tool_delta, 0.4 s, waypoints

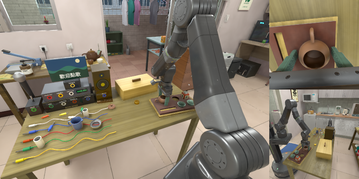R 202 532 705, 0 100 0, -26 0 97, 83. Base. Camera 574, 1 54 84, 100 -1 0

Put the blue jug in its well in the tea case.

R522495450501500498500 B500500500
